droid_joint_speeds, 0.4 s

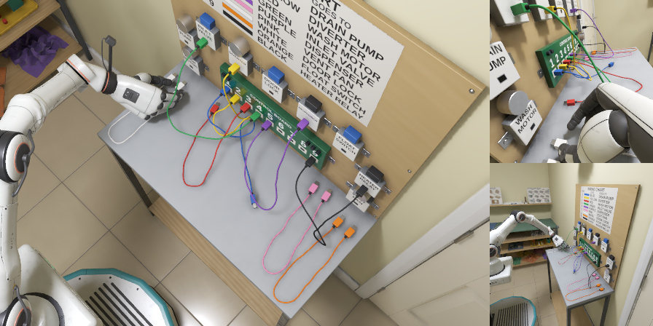R joints -37 52 77 136 -74 22, 776 260 43, 71 3 -71, 1 -100 -3, 15, tips 21 41 177, 22 93 178, 9 61 105, -14 57 94, -30 55 84. Torso joints 493. Base. Camera 362 -459 1368, 27 27 -92, 69 -72 -1

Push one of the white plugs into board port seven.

[0.02, 0.12, -0.12, -0.05, 0.03, -0.01, 0.90, 0.000, 0.000, 0.000, 0.000, 0.000, 0.000, 0.000, 0.000, 0.000, 0.000, 0.000, 0.000, 0.000, 0.000, 0.000, 0.000, 0.000, 0.000, 0.000]
